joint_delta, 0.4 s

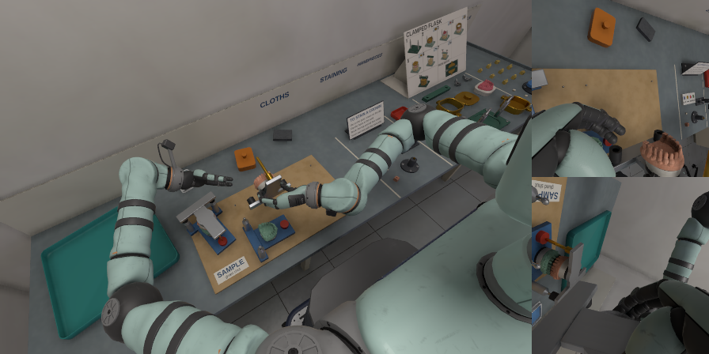R joints 65 32 -86 125 6 -74 38, 401 69 257, 92 8 -38, -5 99 10, 47, tips 14 10 105, 20 70 105, 6 69 105. L joints 51 50 -38 72 153 -106 95, 471 168 296, -60 -80 -9, -44 24 86, 66, tips 12 0 104, 20 -78 105, 5 -78 105. Torso joints 394. Base. Camera 63 234 827, 54 -24 -80, -50 -86 -8

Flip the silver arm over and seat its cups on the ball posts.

R504498496501502491511485t502538488i498479496m499482495 L497507503502504501501501t500501500i500500500m500500500 B500500500
